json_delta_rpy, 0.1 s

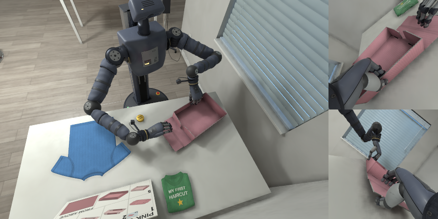R 549 -149 819, 8 64 -76, 10 76 64, 48, tips 15 15 124, 21 78 125, 4 78 125, -12 79 122, -27 81 109. L 487 106 842, -6 0 -100, -99 9 6, 0, tips 16 -41 124, 21 -54 125, 4 -52 125, -13 -50 121, -27 -49 109. Base. Camera 856 -403 1677, -42 32 -85, 54 84 5

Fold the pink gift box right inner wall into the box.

{"right": {"position": {"x": 0.1, "y": 0.0, "z": 1.0}, "grip": 0.49}, "left": {"position": {"x": -1.2, "y": -0.3, "z": -4.5}, "rotation": {"roll": 0.1, "pitch": -1.4, "yaw": 0.0}}}
